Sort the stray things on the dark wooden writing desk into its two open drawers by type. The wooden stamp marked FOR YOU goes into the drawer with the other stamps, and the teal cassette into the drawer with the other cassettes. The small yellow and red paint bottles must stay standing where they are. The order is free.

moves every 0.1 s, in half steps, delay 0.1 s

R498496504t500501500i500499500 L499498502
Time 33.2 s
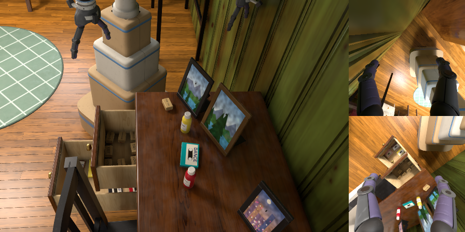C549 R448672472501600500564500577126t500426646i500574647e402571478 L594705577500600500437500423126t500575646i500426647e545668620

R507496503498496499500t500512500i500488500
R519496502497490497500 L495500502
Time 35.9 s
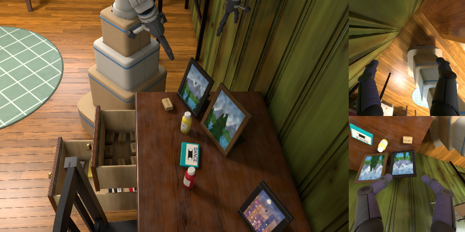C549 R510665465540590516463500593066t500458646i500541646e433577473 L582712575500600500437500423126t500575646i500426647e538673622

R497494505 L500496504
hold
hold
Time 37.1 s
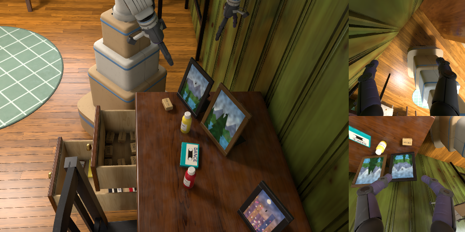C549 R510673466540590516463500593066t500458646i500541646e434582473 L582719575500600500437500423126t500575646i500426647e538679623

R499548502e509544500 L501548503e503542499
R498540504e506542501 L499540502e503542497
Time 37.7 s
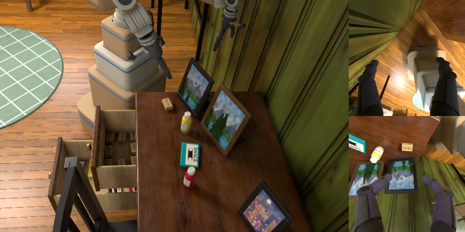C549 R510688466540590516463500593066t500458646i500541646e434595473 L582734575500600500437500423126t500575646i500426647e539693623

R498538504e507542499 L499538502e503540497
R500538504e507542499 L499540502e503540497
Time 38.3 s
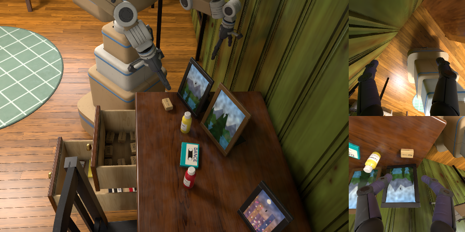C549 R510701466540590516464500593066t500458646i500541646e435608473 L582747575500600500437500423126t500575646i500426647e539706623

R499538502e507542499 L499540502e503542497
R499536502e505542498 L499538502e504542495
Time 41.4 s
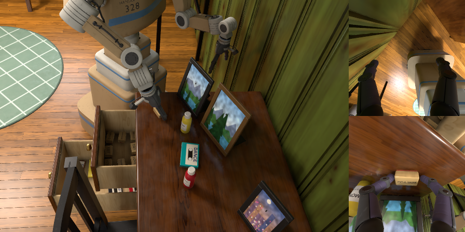C549 R508735457530593518448500585052t500466646i500535646e442640469 L582769575500600500437500423126t500575646i500426647e536732620

Rt500502500
R499500502t500505499i500492499
Rt500511497i500483496
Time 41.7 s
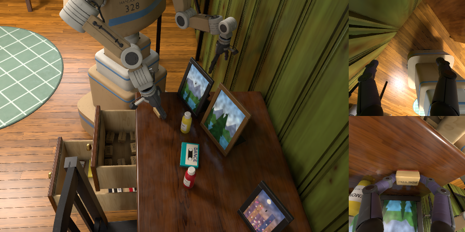C549 R508735457530593518448500585046t500470646i500532647e442640469 L582769575500600500437500423126t500575646i500426647e536732620

Rt500516495i500477493
hold
Rt500517495i500476493
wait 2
R499492502
R497484501
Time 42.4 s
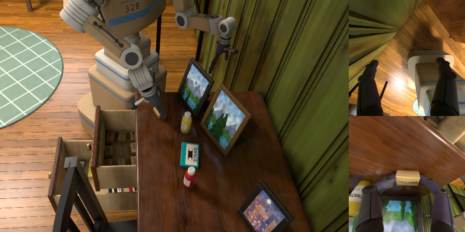C549 R508735457530593518448500585044t500471646i500531646e442640469 L582769575500600500437500423126t500575646i500426647e536732620

R495474502
R489470499499498502500
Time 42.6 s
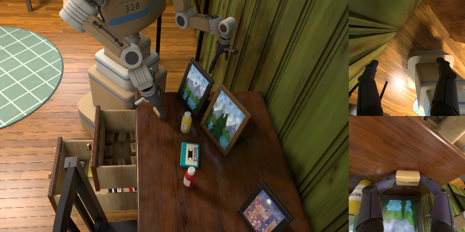C549 R508734457530594518448500585044t500471646i500531646e442639469 L582769575500600500437500423126t500575646i500426647e536732620

R475468497497494505500
R459470494494490508500e483486503
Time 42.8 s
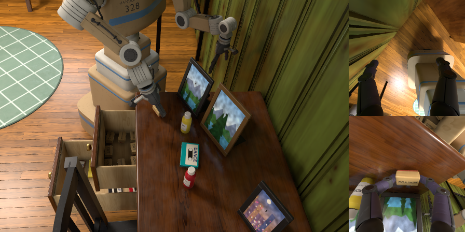C549 R507731457530594518447500585044t500471646i500531646e440637470 L582769575500600500437500423126t500575646i500426647e536732620

R438472491491484514500e478490501
R423474486487480518500e477486502 L499498502
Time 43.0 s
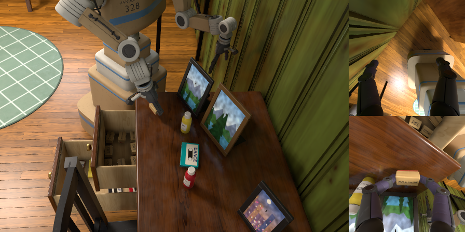C549 R501727455526595517443501582044t500471646i500531646e436634470 L582769575500600500437500423126t500575646i500426647e536733620

R412476486484478521500e477480507
R409480486484476521500e473484505
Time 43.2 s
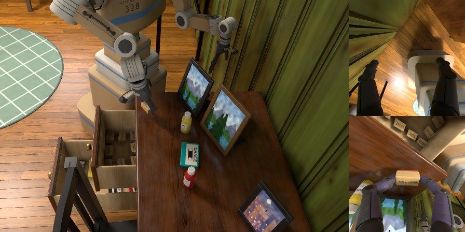C549 R495726454520597515439501579044t500471646i500531646e434633470 L582769575500600500437500423126t500575646i500426647e536733620

R411484487484476521500e475484506
R416486485483478518500
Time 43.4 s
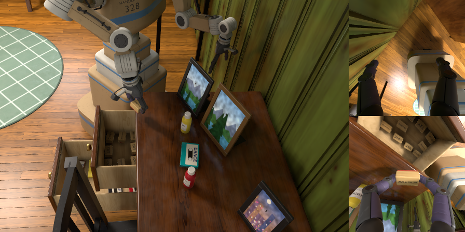C549 R485724452512599510432501573044t500471646i500531646e430632471 L582769575500600500437500423126t500575646i500426647e536733620

R432490490486482516500
R450492494490488511500
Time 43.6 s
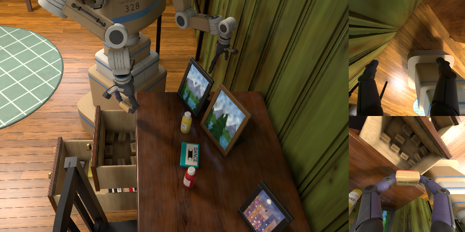C549 R476723450506600505426501568044t500471646i500531646e426629472 L582769575500600500437500423126t500575646i500426647e536732620

R473494496495494506500
R489496499497498503500
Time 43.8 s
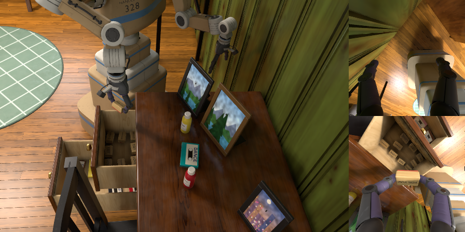C549 R469722449501600501423500564044t500471646i500531646e424628473 L582769575500600500437500423126t500575646i500426647e536732620

hold
R500496504499500502500
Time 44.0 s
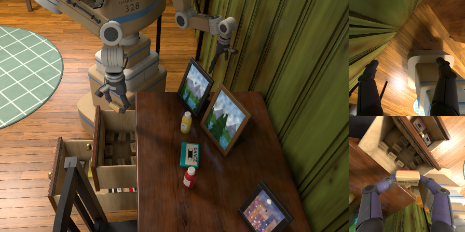C549 R469722449501600500423500563044t500471646i500531646e424628473 L582769575500600500437500423126t500575646i500426647e536732620

hold
hold
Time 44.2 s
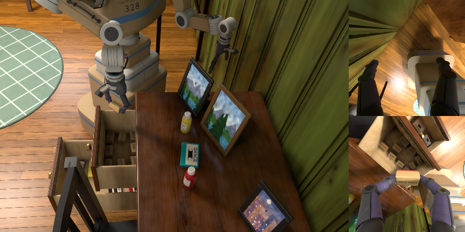C549 R469722449500600500423500563044t500471646i500531646e424627473 L582769575500600500437500423126t500575646i500426647e536732620

R499498502
R499504502e506506501 L499506502e504508500
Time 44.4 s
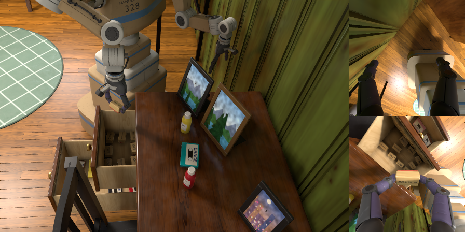C549 R469722449500600500423500563044t500471646i500531646e424627473 L582769575500600500437500423126t500575646i500426647e536732620

R501516503e510514502 L499518502e504520500
R501528503e510524502 L498530504e500532496
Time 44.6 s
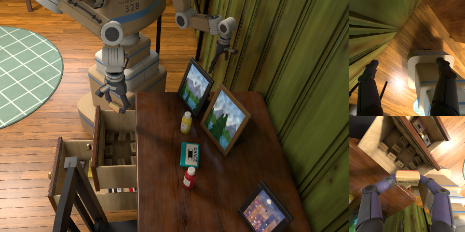C549 R469723449500600500423500563044t500471646i500531646e425629473 L582771575500600500437500423126t500575646i500426647e537734620

R499538502e511532501 L498544504e496540494
R499546502e510538498 L496558505501500503500e496544498
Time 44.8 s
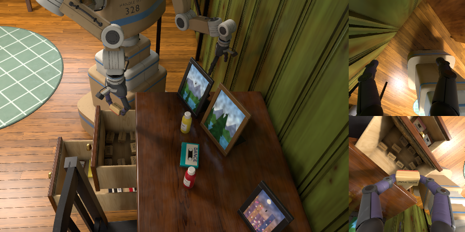C549 R469727449500600500423500563044t500471646i500531646e426632473 L582775575500600500437500423126t500575646i500426647e536739620

R499548502500500500500e511542496 L495562506503500503500e500546500
R499544502e508542497 L494560508503500503500e500546500
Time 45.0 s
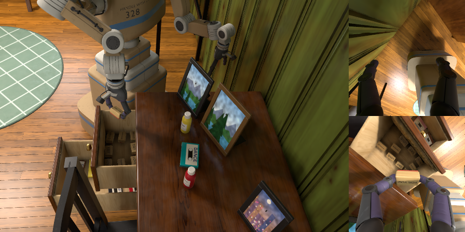C549 R469732449500600500423500563044t500471646i500531646e426634473 L582780575499600501437500423126t500575646i500426647e536741620

R498540504e506542496 L495556506e500546500
R498536504e505540498 L493550506501500503500e500546500
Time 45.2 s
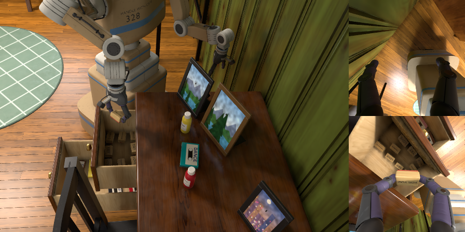C549 R469738449500600500423500563044t500471646i500531646e426641473 L581788576497600502437500423126t500575646i500426647e535749621

R499536502e507538499 L495548506501500503500e503544499
R501538503e508540497 L495552506503500503500e501546498
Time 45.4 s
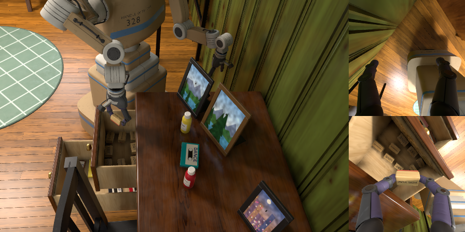C549 R469741449500600500423500563044t500471646i500531646e426643473 L581792576497600502437500423126t500575646i500426647e535751621

R501538503e506542496 L493554506503500503500e501546498
R499538502e506542496 L492552507503500503500e500546500
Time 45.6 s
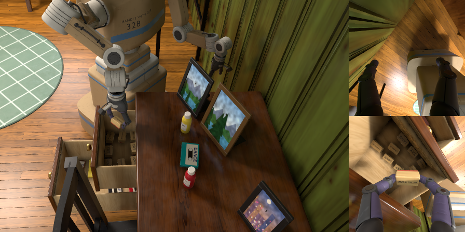C549 R469746449500600500423500563044t500471646i500531646e427647473 L580798577495600503437500423126t500575646i500426647e535756621

R498540504e506542496 L492556507503500503500e500546500
R498540504e506542496 L492558507503500503500e500546500
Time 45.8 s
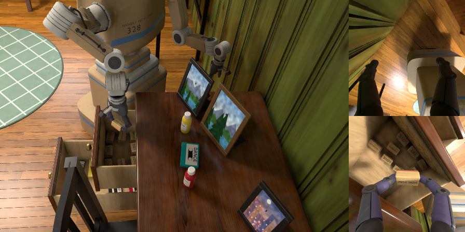C549 R469752449500600500423499563044t500471646i500531646e426653472 L579806578494600505437500423126t500575646i500426647e535764621

R499538502e506542496 L492556507503500503500e500546500
R499536502e506540496 L494552508503500503500e500546500
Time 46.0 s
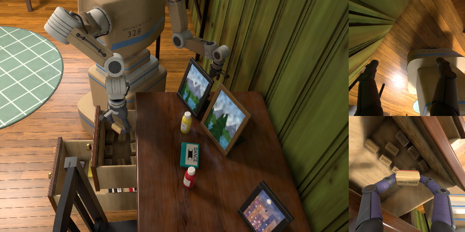C549 R469756449500600500423500563044t500471646i500531646e426657472 L578812578492600506437500423126t500575646i500426647e535769621

R499536502e506538496 L492552507503500503500e500546500
R499530502e504536500 L492546507503500503500e500546500
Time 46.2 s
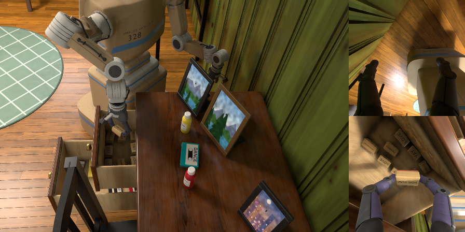C549 R469761449500600500423500563044t500471646i500531646e426662472 L577818579491599507437500423126t500575646i500426647e534774621

R499518502e503530503 L495532506e501540498
L497516505e502524496
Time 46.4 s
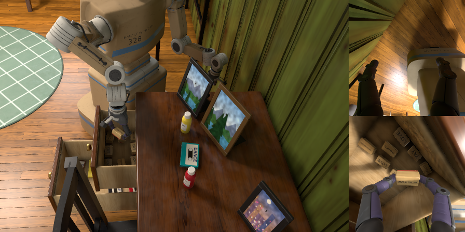C549 R469763449500600500423500563044t500471646i500531646e426663472 L577822580490599508437500423126t500575646i500426647e534776621

Le503506497
hold
